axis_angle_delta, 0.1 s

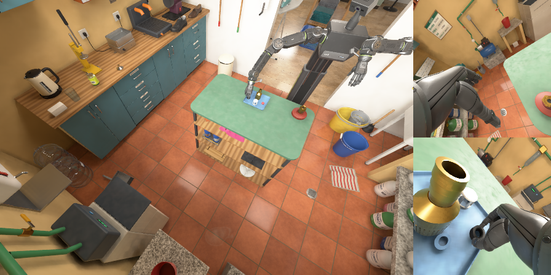R 515 -597 884, 0 0 -100, 100 0 0, 15, tips 13 19 105, 12 58 106, 5 37 56, -8 34 51, -18 33 46. L 587 -11 1291, 0 0 -100, -100 0 0, 81, tips 13 10 103, 18 -89 104, 3 -90 105, -11 -90 102, -24 -88 86. Base. Camera 1730 -625 2045, -50 -15 -85, -30 95 0

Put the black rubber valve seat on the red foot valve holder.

right position: 0.0 0.0 3.7; gripper: 0.1; thumb: 0.1 1.7 -0.4; index: 0.2 -1.6 -0.4; middle: 0.0 0.0 -0.2; ring: 0.0 0.0 -0.1; little: 0.0 0.0 -0.1
left position: 0.0 0.0 0.0
